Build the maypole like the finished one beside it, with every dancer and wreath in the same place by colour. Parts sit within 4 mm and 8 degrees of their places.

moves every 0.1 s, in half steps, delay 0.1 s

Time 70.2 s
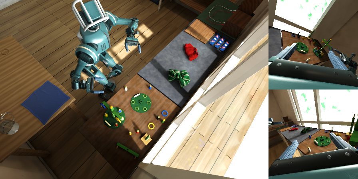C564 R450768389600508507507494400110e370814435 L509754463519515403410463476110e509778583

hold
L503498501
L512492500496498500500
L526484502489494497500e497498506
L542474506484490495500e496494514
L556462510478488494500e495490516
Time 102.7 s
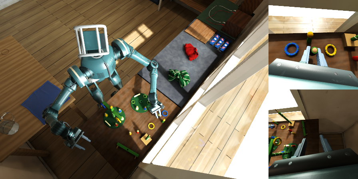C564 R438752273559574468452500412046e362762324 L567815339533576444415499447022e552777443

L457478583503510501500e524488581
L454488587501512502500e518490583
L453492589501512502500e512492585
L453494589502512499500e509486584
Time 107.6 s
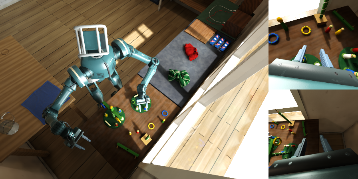C564 R438752273559574468452500412046e362762324 L532807345512577437402500481046e555775451

L467500411499512498500
L469502414500512500500
L471504422498510501500
L477506433498508501500
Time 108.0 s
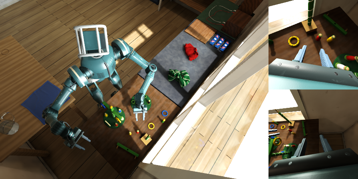C564 R438752273559574468452500412046e362762324 L526807328507577437401500490046e548774433

L483512448499506498500
L488520466499506498500
L493518483
hold
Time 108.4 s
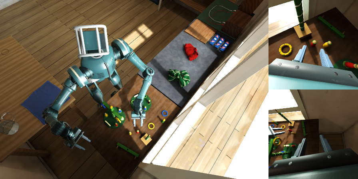C564 R438752273559574468452500412046e362762324 L521811316503577436400501496046e542774423

L502502499
hold
hold
L500500500
L499502498
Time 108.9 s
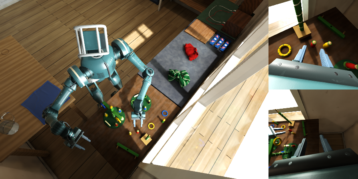C564 R438752273559574468452500412046e362762324 L521811316503577436400500496046e541775423

L500518488
L501534477
L501544468498500501500
L500544466
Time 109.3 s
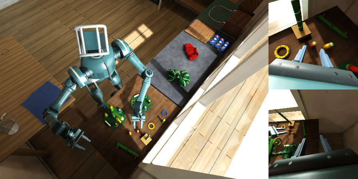C564 R438752273559574468452500412046e362762324 L521816312503577436400500496046e539776421

L500540470499500503500
L500534475
L499524482
L500516488
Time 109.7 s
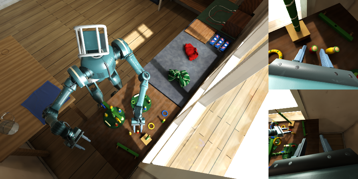C564 R438752273559574468452500412046e362762324 L521825306502576435400498496046e533778416

L502508495
hold
L500500500
hold
L500500500500500500460
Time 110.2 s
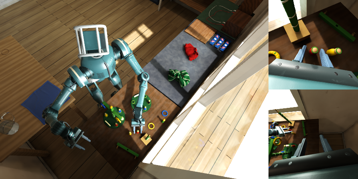C564 R438752273559574468452500412046e362762324 L521826305502576435400498495046e531779414

L500500500500500500460
L500500500500500500460
L500500500500500500467
hold
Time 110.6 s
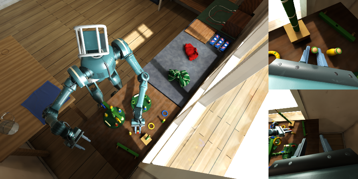C564 R438752273559574468452500412046e362762324 L521826305502576435400499496024e531779414

hold
L500496500
L500480500
L499458503
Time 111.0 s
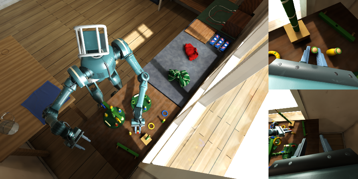C564 R438752273559574468452500412046e362762324 L521825305502576435400499496022e531779414

L499438519
L496430539500502500500
L491444567500504500500
L488462591501506502500
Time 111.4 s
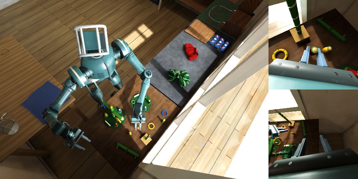C564 R438752273559574468452500412046e362762324 L521812311501576435400499496022e537775418

L488476602503508501500
L486482603503508501500
L484488604502508499500
L485492606502508499500
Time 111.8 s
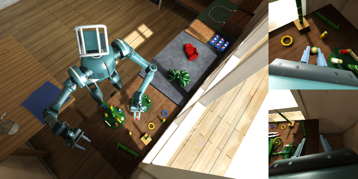C564 R438752273559574468452500412046e362762324 L518807330499576435400499501022e549775434

L485498606501508502500
L486502608501508502500e527494590
L484508609503508501500
L485514606502508499500
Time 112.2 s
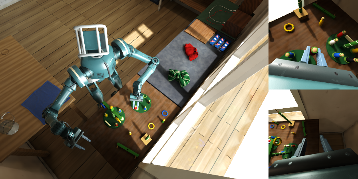C564 R438752273559574468452500412046e362762324 L515805356495576435400500507022e555775453

L486518599502508499500
L488520586501506502500
L491530567501504502500
L492542548
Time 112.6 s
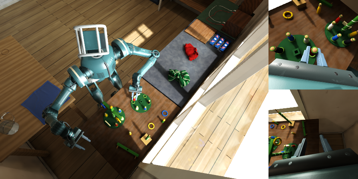C564 R438752273559574468452500412046e362762324 L513809374493576436401500511022e557774472

L496542525502502499500
L500534509
L501522502
hold
